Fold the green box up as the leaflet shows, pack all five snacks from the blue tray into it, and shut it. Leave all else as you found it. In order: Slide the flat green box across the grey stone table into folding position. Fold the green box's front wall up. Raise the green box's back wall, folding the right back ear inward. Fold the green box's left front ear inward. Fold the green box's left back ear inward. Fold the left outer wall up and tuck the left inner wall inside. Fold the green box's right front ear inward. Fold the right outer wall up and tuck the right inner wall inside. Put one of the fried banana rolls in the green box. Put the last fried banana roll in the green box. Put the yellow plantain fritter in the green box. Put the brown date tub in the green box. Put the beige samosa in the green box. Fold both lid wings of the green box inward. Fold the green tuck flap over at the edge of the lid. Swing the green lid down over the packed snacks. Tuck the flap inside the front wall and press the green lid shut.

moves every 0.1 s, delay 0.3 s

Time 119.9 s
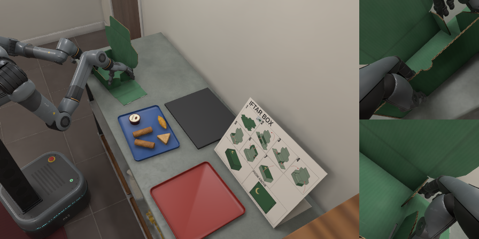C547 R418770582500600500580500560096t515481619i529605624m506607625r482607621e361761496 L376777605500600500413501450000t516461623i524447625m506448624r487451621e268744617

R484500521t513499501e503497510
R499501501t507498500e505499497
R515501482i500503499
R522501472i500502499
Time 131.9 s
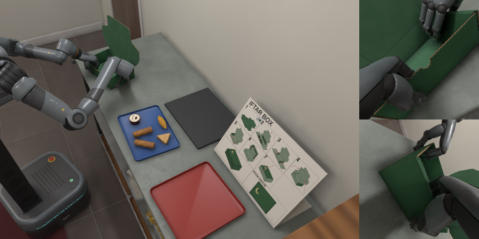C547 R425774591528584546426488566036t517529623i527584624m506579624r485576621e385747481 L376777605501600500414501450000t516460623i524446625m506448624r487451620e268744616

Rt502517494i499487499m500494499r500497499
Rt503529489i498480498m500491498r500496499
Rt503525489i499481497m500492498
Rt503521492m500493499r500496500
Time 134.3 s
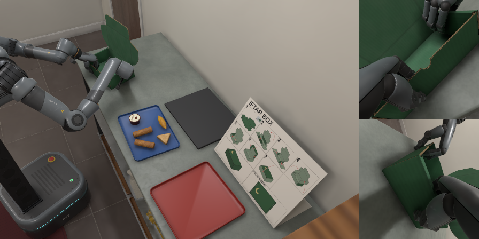C547 R426774590528584546426488566004t517545621i525565623m506565623r486565621e385747481 L376777605501600501414501449000t516460623i524446625m506448624r487451620e268744616

R499500502501500500500t504522489i500490498m500493498
R498502501503500499500t504518491i500493498m500494498r500495499
R498503501505499497500t503515493i500495498m500495498r500496499
R498505501506499496500t503513495i500496499m500496499
R498506501506499496500t502511496i500497500
R498507501505499497500t502510496i500498500m500497499
R498508500503499498500
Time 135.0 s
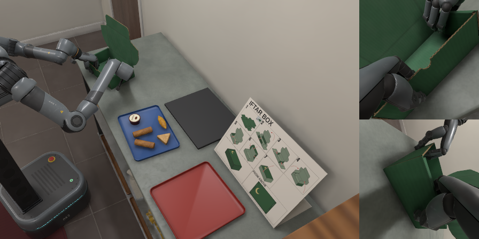C547 R426774590531580551425488565004t517545621i525566623m506565624r486565621e383748479 L376777605501600501414501449000t516460623i524446625m506448624r487451620e268744616

R498510500502499499500t502510496i501499500m500498499r500497499
R498512500t502510496i501500500
Rt502509497i501500500
hold
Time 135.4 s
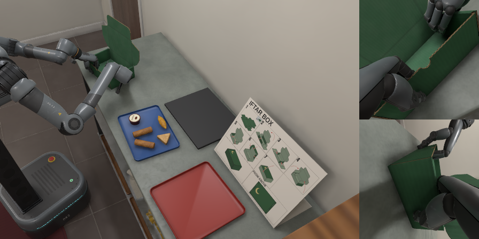C547 R426775590534576555425487564005t517543622i525566624m506565624r486564621e381750477 L376777606501600500414501449000t516460623i524445625m506448624r487451620e268744616

R499511500501498500500i501500500
Rt503511496i501500500m500499499r500498499 Lt503468484i498526487
Ri501500500
hold
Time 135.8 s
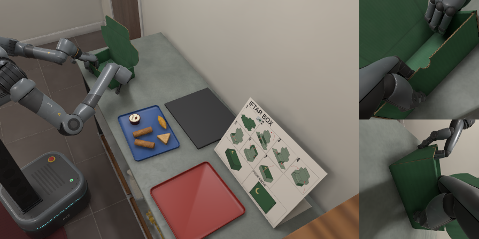C547 R426775590534576555425487564006t516543622i525566624m506565624r486564621e381750477 L376777605501600501414501449000t516460623i524445625m506448624r487451620e268744616

R499511500500499500500t503508497m500499500r500499500 Lt502475489i498520491m500504499
R499509500497500501500t501503499 L499504500t500491497i499507497m500501499r500501500
R498506501494501502500t500499500i500501500m500501500r500501500 L499502500t500501500i500499500m500500499r500499500
R498503501492503503500t500498500m500501500r500501500 L500499500t500501500m500499500r500499500
R498498501491504503500t500498500i500503500m500502500r500502500 L500495500t500502500i500499500m500498500r500498500
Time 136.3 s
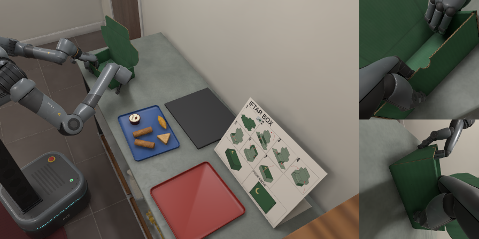C547 R426775590534577554425487565007t516543622i525567624m506565624r486565621e382749478 L376777605501600500414501450000t516460623i524444626m506447625r487451620e268744616

R498492500490503504500t500498500i500503500m500503500r500503500 L500486500t500502500i500499500m500498500r500497500
R497487499489503505500t500492500i501506500m500506500r499506500 L499476500t500505500i501494500m500494500r499492500
R497482498487504507500t501482501i501511500m500511500r499510500 L500463500t500511500i501488499m500489500r499487500
R498477498486504509500t501482502i501508501m500508501r499507500 L499455502500501500500t500515500i501486499m500484500r498483501
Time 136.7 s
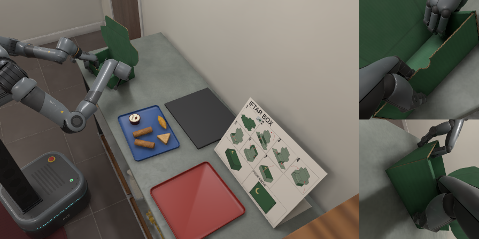C547 R425774590531586541429493570012t516540622i526569624m506567624r486567621e385747480 L376774606500600500413500450003t517463623i524442626m506445624r487449620e269743617

R498475499487507510500t501487501i500504501m500504501r500503500 L495457510500505500500t500512500m500487500r499488500
R497477499490510511500i500499500m500499500 L489465520500509500500r499491500
R496478499492512511500t500497500i500497500m500498500 L483475530500513500500
R497479498494513510500t500496500i500499500m500501500r500502500 L480484536500516500500e470483517
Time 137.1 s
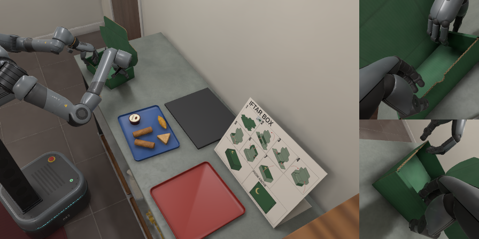C547 R424767589523594524433498574038t517523624i526579625m506577624r485575621e390742485 L376759606500600500413500452028t517475623i526430625m506432624r486433621e271740619

R500477488495512509500t500495500i500501500m500503500r500504500 L479488539500517501500
R503475476495510508500i500502500 L479488539500517501500
R508481462496506506500 L479488538500517500500
R513489452498503503500 L479488538500517500500
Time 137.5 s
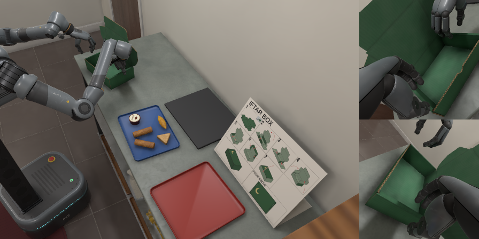C547 R422756586509599508450497586044t517517624i526577625m506577624r485577621e394738488 L367748622500600500403500474036t517479623i526427625m506427624r485427621e260731627

R517497448499501502500 L479488539500517500500
R519502449 L479488539500517500500
R520506449499500501500 L479488539500517500500
R520507449498500501500 L481489536500516500500
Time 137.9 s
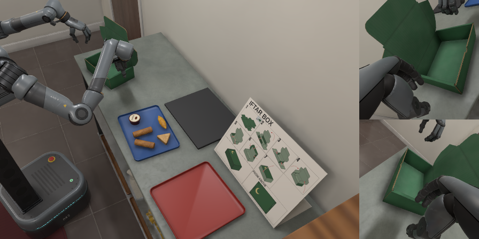C547 R427750567504600504456498590047t517515624i526579625m506579624r485579621e394736476 L358743638500600500400500500036t517479623i526427625m506427624r485427621e250724631

R520507449e491499476 L488493522500510500500
R519507450499500501500 L496497507
R520507449499501501500
R520506449498501501500
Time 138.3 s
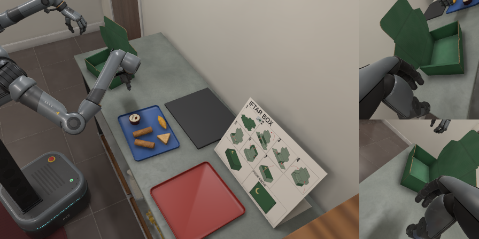C547 R435753545503600504456498590047t517515624i526579625m506579624r485579621e390736464 L350739652501600500402501521036t517479623i526427625m506427624r485427621e247719633

R519506449
R519506449499500501500e496487479
R519507449499500501500e498481478
R520506449499501501500e499483483
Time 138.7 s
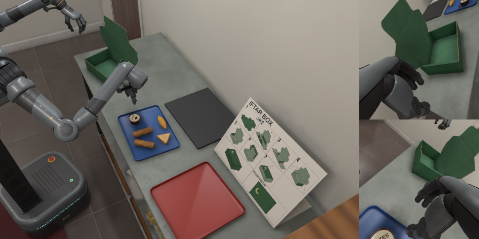C547 R444755523502600502457499590047t517515624i526579625m506579624r485579621e387734455 L350738653501600500402501521036t517479623i526427625m506427624r485427621e247719633

R520506450499501501500e501482486
R518506453498501501500e502480487
R511503471e502486492
R503501490
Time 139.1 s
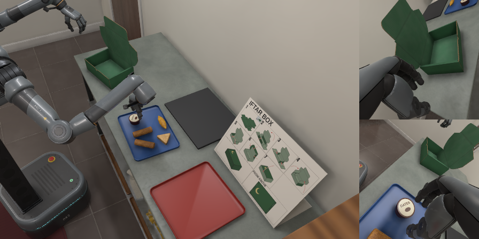C547 R453758501500600502458498591047t517515624i526579625m506579624r485579621e386726447 L350739652501600500402501521036t517479623i526427625m506427624r485427621e247719633

hold
hold
hold
hold
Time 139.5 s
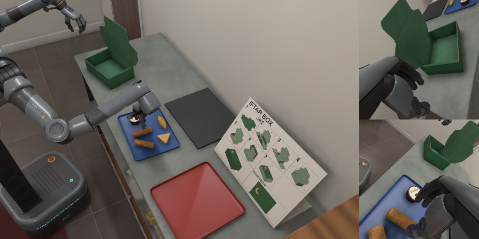C547 R456759493500600500458500591047t517515624i526579625m506579624r485579621e387723445 L350739653500600500402500521036t517479623i526427625m506427624r485427621e248719633

R500521502500502500500 L500500500
R501541503500503500500
R501543502
R501531500
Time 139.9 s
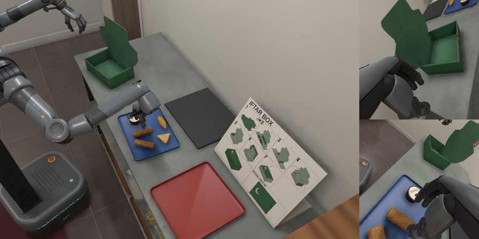C547 R456762493500600500459500591047t517515624i526579625m506579624r485579621e386724445 L350738653501600500402500521036t517479623i526427625m506427624r485427621e247719633

R499516500
R499504500
hold
R500500500t500504500i500497500m500498500r500497500
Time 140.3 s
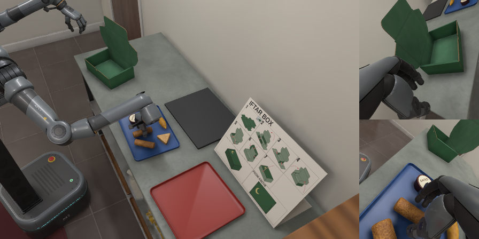C547 R456777494500600500461500592047t517515624i526579625m506579624r485579621e385729447 L351739653500600500402500521036t517479623i526427625m506427624r485427621e247719633

Rt500506500i500495500m500496500r500495500
Ri500495500m500496500
Rt500504500i500495500m500496500r500495500
Rt500504500i500495500m500496500r500495500
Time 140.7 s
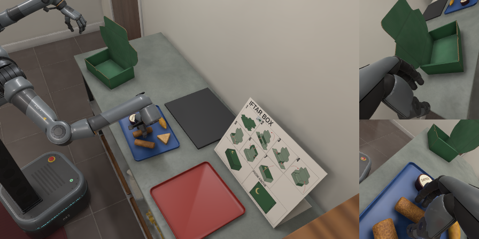C547 R456777494500600500461500592042t517518624i526576625m506577624r485576621e385729447 L350739653500600500402500521036t517479623i526427625m506427624r485427621e248719633

Rt500504500i500495500m500496500r500495500
Rt500504500i499495500m500496500r500495500
Rt500504500i499495500m500496500r500495500
Rt500504500i500497500m500496501r500495500 L500500500
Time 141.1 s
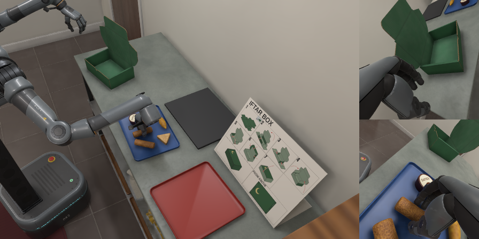C547 R456777494500600500461500592032t517523624i526570625m506572624r485570621e385729447 L350739653501600500402500521036t517479623i526427625m506427624r485427621e248719633

Rt500499500i500500499m500496501r500501500
Ri500501500m500495500r500501500
Rt500502500i500498500m500499500r500499500
Rt500508499i500496500m500499499r500499500
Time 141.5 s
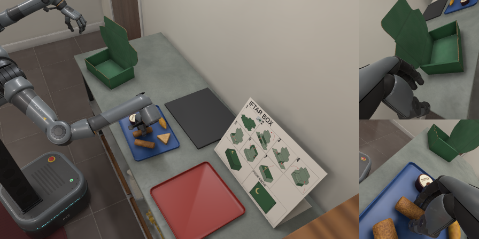C547 R456777494500600500461500592027t517524624i525567625m506567625r486567621e385729447 L350739653500600500402500521036t517479623i526427625m506427624r485427621e248719633

Rt501511498i500495499
Rt501509498r500499500
Ri500495499m500497499
hold
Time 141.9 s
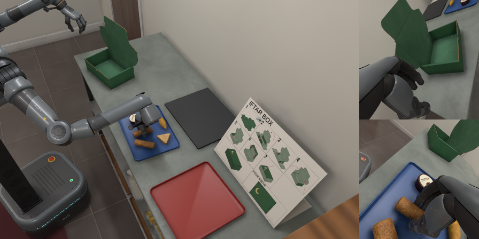C547 R456777494500600500461500592025t517525624i525566625m506567625r486567621e385729447 L350739653500600500402500521036t517479623i526427625m506427624r485427621e248719633

hold
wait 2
R499499500
hold
hold
